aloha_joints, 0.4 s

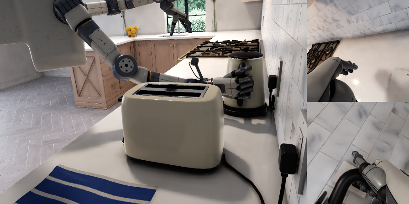R joints 28 23 -9 42 84 47 42, 587 -495 159, 96 -23 17, -23 -97 0, 0, tips 65 95 80, 22 40 81, 5 38 75, -12 40 76, -29 52 77. L joints 92 20 -83 62 -118 69 -134, 636 89 279, 3 -1 -100, -100 -1 -3, 96, tips 15 12 123, 21 -106 124, 4 -106 125, -13 -107 122, -28 -104 102. Torso joints 737. Camera -28 -1101 383, 34 87 -34, 92 -39 -8
[1.614, 0.355, -1.455, 1.083, -2.061, 1.206, -2.341, 1.00, 0.015, 0.012, 0.123, 0.021, -0.106, 0.124, 0.004, -0.106, 0.125, -0.013, -0.107, 0.122, -0.028, -0.104, 0.102, 0.493, 0.406, -0.149, 0.729, 1.467, 0.813, 0.730, 0.00, 0.065, 0.095, 0.080, 0.022, 0.040, 0.081, 0.005, 0.038, 0.075, -0.012, 0.040, 0.076, -0.029, 0.052, 0.077, 0.737]

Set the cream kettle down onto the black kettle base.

[1.615, 0.354, -1.455, 1.082, -2.060, 1.206, -2.342, 1.00, 0.015, 0.012, 0.123, 0.021, -0.106, 0.124, 0.004, -0.106, 0.125, -0.013, -0.107, 0.122, -0.028, -0.104, 0.102, 0.483, 0.405, -0.141, 0.741, 1.474, 0.810, 0.724, 0.00, 0.064, 0.096, 0.080, 0.023, 0.081, 0.105, 0.005, 0.085, 0.111, -0.013, 0.079, 0.105, -0.032, 0.069, 0.092, 0.737]
